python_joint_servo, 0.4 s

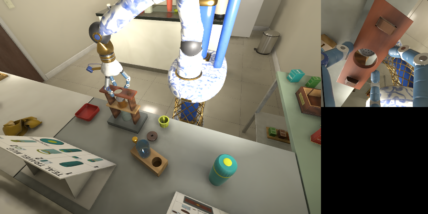R joints -8 30 -62 110 32 58 111, 379 -274 239, 2 -1 -100, -100 -1 -2, 64, tips 0 -49 147, 30 19 145, -30 19 145. Torso joints 587. Base. Camera 799 148 679, -62 -29 -73, -37 93 -5
arm.servo_j([-0.132, 0.523, -1.077, 1.915, 0.556, 1.018, 1.938])
arm.gripper.move(0.064)
arm.move_thumb(0.000, -0.049, 0.147)
arm.move_index(0.030, 0.019, 0.145)
arm.move_middle(-0.030, 0.019, 0.145)
torso.move(0.587)
base.move(0.000, 0.000, 0.000)

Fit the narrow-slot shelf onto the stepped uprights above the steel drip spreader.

arm.servo_j([-0.119, 0.535, -1.061, 1.931, 0.574, 0.992, 1.923])
arm.gripper.move(0.049)
arm.move_thumb(0.000, -0.028, 0.142)
arm.move_index(0.031, 0.006, 0.144)
arm.move_middle(-0.033, 0.007, 0.144)
